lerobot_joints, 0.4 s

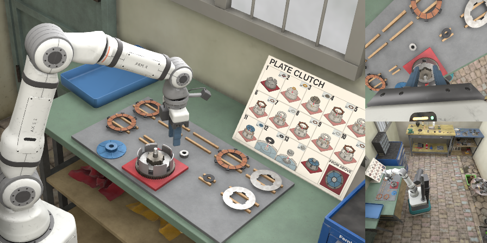R joints 35 12 107 0 61 9, 440 -267 130, 0 -1 -100, -69 -72 0, 35. Torso joints 345. Base. Camera -766 -903 1176, 72 37 -59, 48 -87 5
{"j1.pos": 34.9, "j2.pos": 12.0, "j3.pos": 106.7, "j4.pos": -0.3, "j5.pos": 61.1, "j6.pos": 9.1, "grip.pos": 31, "t1.pos": 344.7, "forward.pos": 0.0, "left.pos": 0.0, "turn_left.pos": 0.0}

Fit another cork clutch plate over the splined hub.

{"j1.pos": 37.8, "j2.pos": 26.6, "j3.pos": 86.8, "j4.pos": -0.1, "j5.pos": 66.4, "j6.pos": 7.9, "grip.pos": 31, "t1.pos": 344.7, "forward.pos": -0.2, "left.pos": 0.0, "turn_left.pos": 0.0}
